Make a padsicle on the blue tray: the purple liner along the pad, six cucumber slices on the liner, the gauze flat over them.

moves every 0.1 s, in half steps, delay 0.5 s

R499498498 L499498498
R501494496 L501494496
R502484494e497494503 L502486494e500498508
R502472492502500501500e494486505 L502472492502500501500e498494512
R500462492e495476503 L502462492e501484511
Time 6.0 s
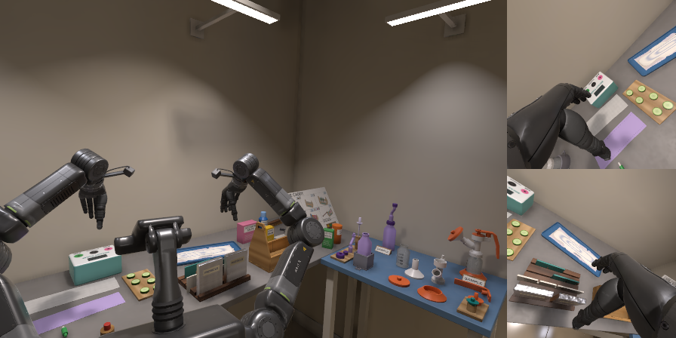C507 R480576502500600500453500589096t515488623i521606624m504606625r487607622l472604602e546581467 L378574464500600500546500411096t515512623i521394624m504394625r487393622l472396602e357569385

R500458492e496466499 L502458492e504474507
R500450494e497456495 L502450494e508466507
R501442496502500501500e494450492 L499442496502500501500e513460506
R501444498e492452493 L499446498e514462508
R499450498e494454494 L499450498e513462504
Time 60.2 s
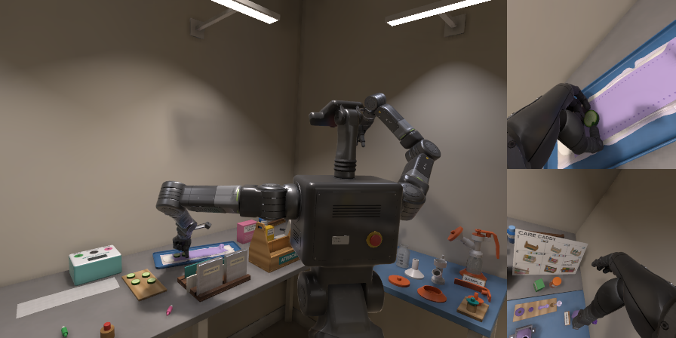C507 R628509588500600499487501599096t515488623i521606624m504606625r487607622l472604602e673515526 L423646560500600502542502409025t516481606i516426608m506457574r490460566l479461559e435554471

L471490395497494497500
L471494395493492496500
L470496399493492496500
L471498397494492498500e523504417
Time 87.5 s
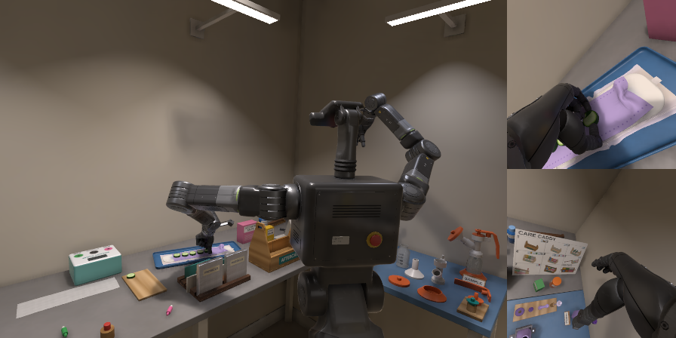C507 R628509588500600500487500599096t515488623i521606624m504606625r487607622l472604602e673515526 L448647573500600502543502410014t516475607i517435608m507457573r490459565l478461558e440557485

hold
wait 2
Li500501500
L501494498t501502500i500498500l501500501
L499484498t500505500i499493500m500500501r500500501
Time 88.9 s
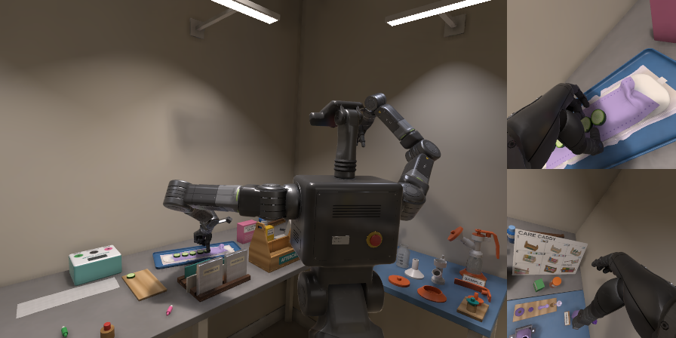C507 R628509588500600499487501599096t515488623i521606624m504606625r487607622l472604602e673515526 L443641568499600502546502411027t516482607i516424607m506457574r490459566l478461559e437555478

L421494411499468498500
L423498410497466497500
L422500412496466499500
L420504413496466499500
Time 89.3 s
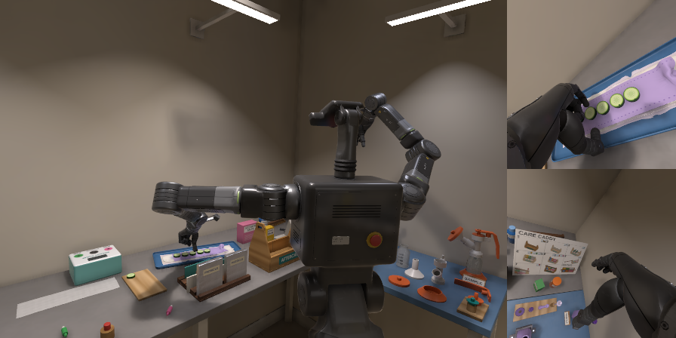C507 R628509588500600500487500599096t515488623i521606624m504606625r487607622l472604602e673515526 L430637554500600501557501418027t516483607i516424607m506457574r490459566l478461559e434554465

L418504419498468499500
L414506419499466502500
Re499500502 L414506426501468504500e506506468
L417506431503470505500
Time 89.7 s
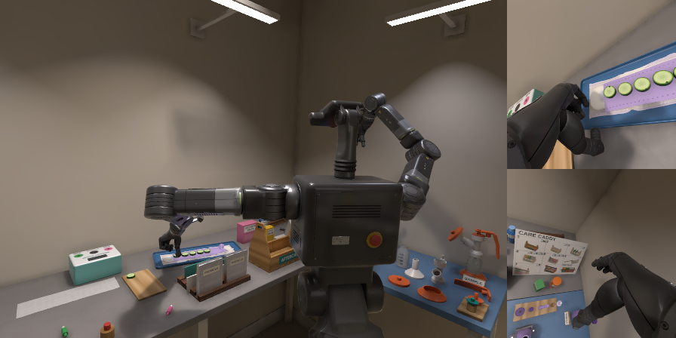C507 R628509588500600499487500599096t515488623i521606624m504606625r487607622l472604602e673515526 L413636536501600500574499433027t516483607i516424607m506457574r490459566l478461559e434553449

L424504441503474505500
L444504456501480504500
L463500472499488502500
L483498487499494502500
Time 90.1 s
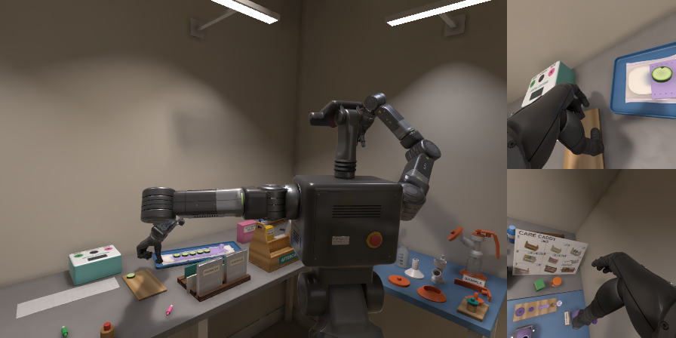C507 R628509587500600500487500599096t515488623i521606624m504606625r487607622l472604602e673515526 L394638517501600499589499454027t516483607i516424607m506457574r490459566l478461559e435553439

hold
L502498501
L502498501500500500500
hold
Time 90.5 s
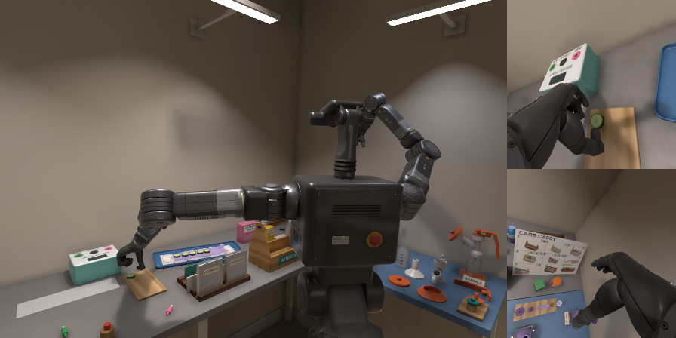C507 R628509587500600500487500599096t515488623i521606624m504606625r487607622l472604602e673516526 L381639508499600501595501468027t516483607i516424607m506457574r490459566l478461559e436554437

hold
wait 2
L503496503
hold
hold
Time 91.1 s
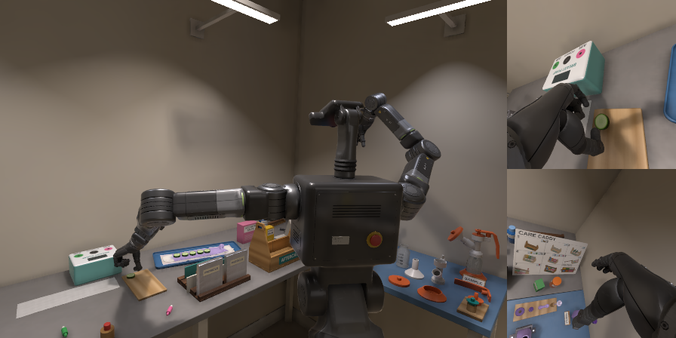C507 R628509587500600500487500599096t515488623i521606624m504606625r487607622l472604602e673516526 L380639507499600501595502469027t516483607i516424607m506457574r490459566l478461559e436554437

L502498501
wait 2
L504510501
L507522504
L506530506
L505530504
L504528501
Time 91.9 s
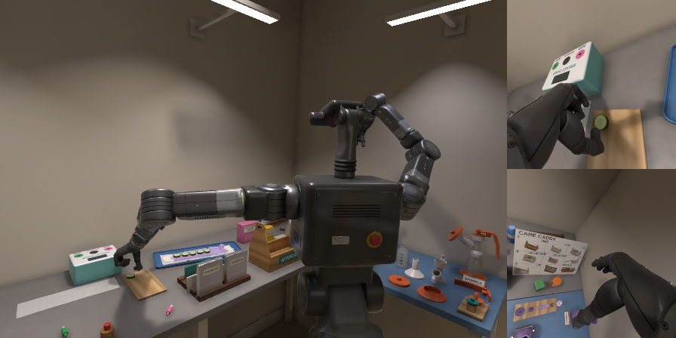C507 R628509587500600500487500599096t515488623i521606624m504606625r487607622l472604602e673516526 L380639508499600501595502469027t516483607i516424607m506457574r490459566l478461559e436554437

L504524501
L502512501
hold
hold
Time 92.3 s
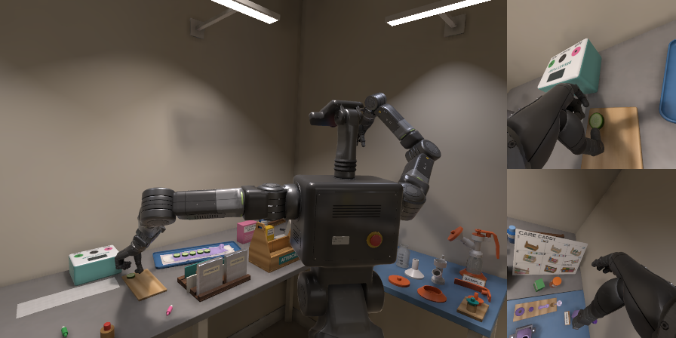C507 R628509587500600500487500599096t515488623i521606624m504606625r487607622l472604602e673516526 L381644509499600501595502469027t516483607i516424607m506457574r490459566l478461559e435554441

hold
Lt500497500i500502501
Lt501495500i501505501
L501498498
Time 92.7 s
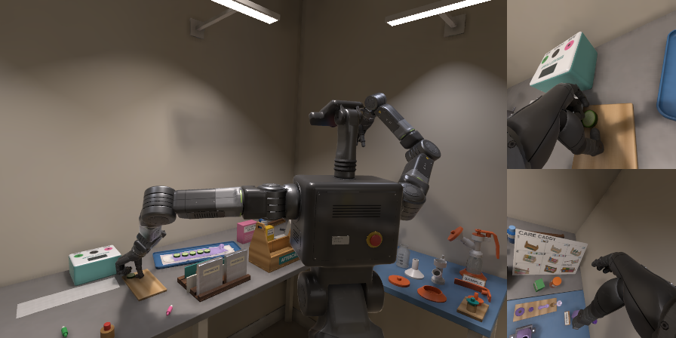C507 R628509587500600500487500599096t515488623i521606624m504606625r487607622l472604602e673515526 L381648509499600501595502469027t516482606i516424607m506457574r490459566l478461559e435554443

Li501505500
Lt500498500i500504500
hold
Lt500502500
Lt500500499i500503500m500500498r500500499l501500499
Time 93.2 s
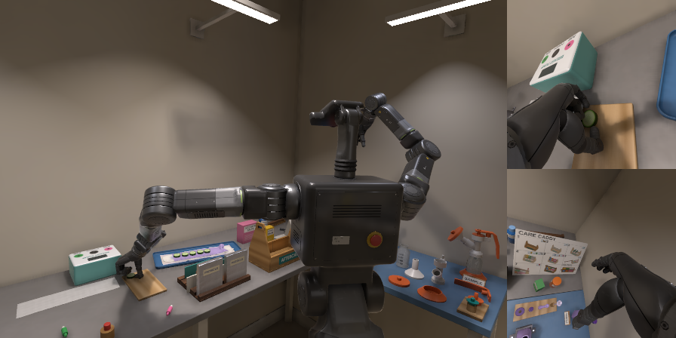C507 R628509587500600500487500599096t515488623i521606624m504606625r487607622l472604602e673515526 L381648509499600501595502469021t517479606i517428608m506457574r490459566l478461559e435554443

Lm500500497r500500497l501500498
Lt500499500l501500497
Lt500499500i500502499m500500498
Lt500498500m500500498r500500498
L502492501l500499499
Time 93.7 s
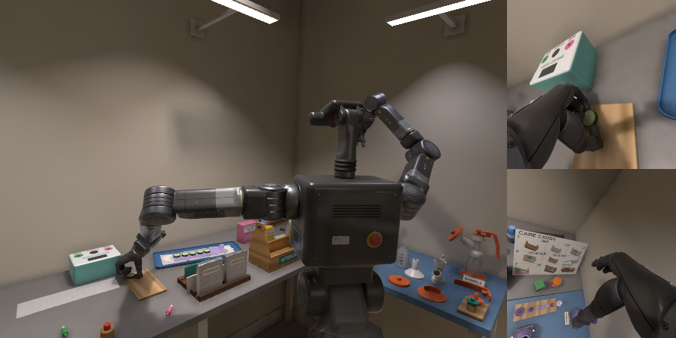C507 R628509587500600500487500599096t515488623i521606624m504606625r487607622l472604602e673515526 L381648509499600501595502469018t517478606i517432608m506457574r490459566l478461559e435554443

L502482501i500502500
L502472501
L502466501t500499500
L502468499
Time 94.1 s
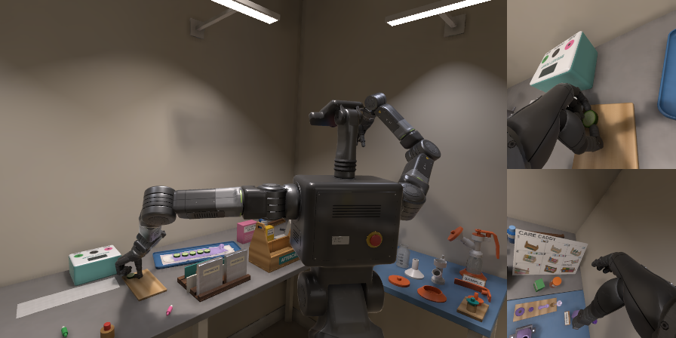C507 R628509587500600500487500599096t515488623i521606624m504606625r487607622l472604602e673515526 L381648509499600501595502469017t517477606i517434607m507457571r490459563l479461557e435554443

L502472499
L502484501m500500501r500500501l500500501
hold
Lm500500502r500500502l500501502
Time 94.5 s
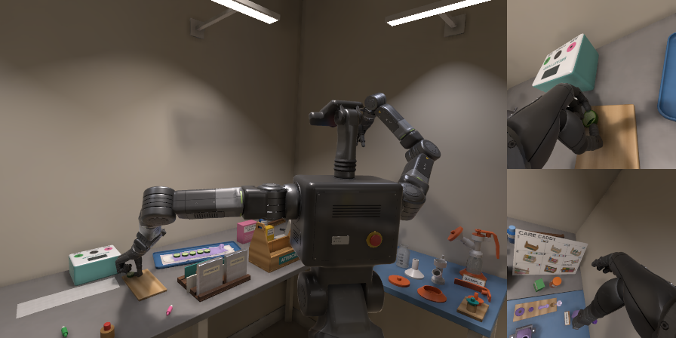C507 R628509588500600500487500599096t515488623i521606624m504606625r487607622l472604602e673516526 L381644509499600501595502469015t517476606i517435608m507457570r490459562l479460556e435554440

Li500501500
hold
L507496504500502500500m500500501r500500501
L517494513500504500500
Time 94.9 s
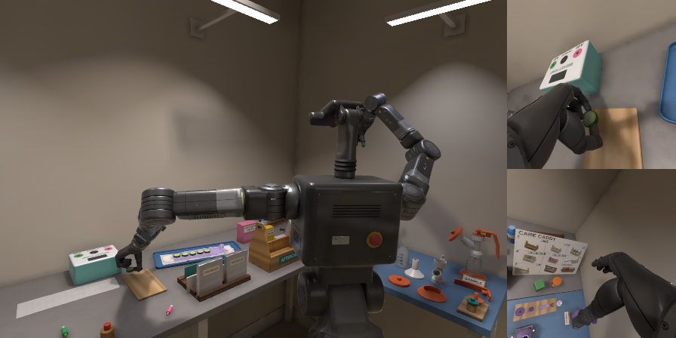C507 R628509587500600500487500599096t515488623i521606624m504606625r487607622l472604602e673516526 L381640509499600501595502469015t517475606i517435608m507457570r490459562l478460556e435553438

L533494529501508502500l501500501
L554492548501514502500
L573492564501520504500m500500501
L584490574501524504500
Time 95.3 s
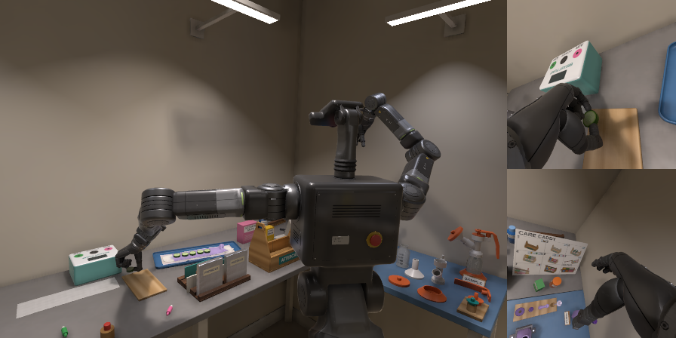C507 R628509587500600500487500599096t515488623i521606624m504606625r487607622l472604602e673516526 L381640509499600501595502469015t517475606i517434608m507457572r490459564l478461558e435553438

L587492579501526502500
L587492579502526501500
L589492579500528500500
L587494577499528498500r500500501
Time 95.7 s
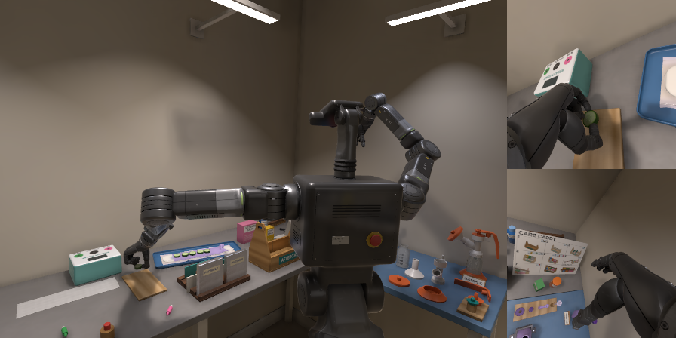C507 R628509587500600500487500599096t515488623i521606624m504606625r487607622l472604602e673516526 L391639517497600502592503460015t517475606i517434608m507457572r490459564l479461559e435553440

L587494577499530498500
L589494577499530498500
L589496577499528498500
L587500577497528497500e505498573
